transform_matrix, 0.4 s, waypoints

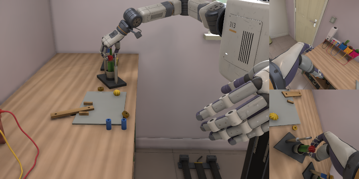R 471 -524 136, 7 -36 -93, 97 25 -2, 24, tips 16 25 125, 24 64 126, 6 64 125, -10 42 59, -22 40 54. L 432 367 325, 53 -58 -62, -73 -68 1, 96, tips 15 12 123, 21 -106 124, 4 -106 125, -13 -107 122, -28 -104 102. Base. Camera 650 683 513, -22 -88 -42, -97 25 0
right matrix: -0.239 0.969 0.071 0.471 0.898 0.248 -0.364 -0.524 -0.371 -0.023 -0.929 0.136; gripper: 0.024; thumb: 0.016 0.025 0.125; index: 0.024 0.064 0.126; middle: 0.006 0.064 0.125; ring: -0.010 0.042 0.059; little: -0.022 0.040 0.054
left matrix: 0.427 -0.733 0.530 0.432 -0.448 -0.680 -0.580 0.367 0.785 0.010 -0.619 0.325; gripper: 0.096; thumb: 0.015 0.012 0.123; index: 0.021 -0.106 0.124; middle: 0.004 -0.106 0.125; ring: -0.013 -0.107 0.122; little: -0.028 -0.104 0.102
base: 0.000 0.000 0.000

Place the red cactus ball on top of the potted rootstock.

right matrix: -0.238 0.968 0.076 0.471 0.895 0.249 -0.371 -0.524 -0.378 -0.020 -0.926 0.126; gripper: 0.010; thumb: 0.017 0.031 0.123; index: 0.024 0.059 0.125; middle: 0.006 0.063 0.125; ring: -0.010 0.041 0.060; little: -0.021 0.040 0.055
left matrix: 0.427 -0.733 0.530 0.431 -0.448 -0.680 -0.580 0.367 0.785 0.010 -0.619 0.325
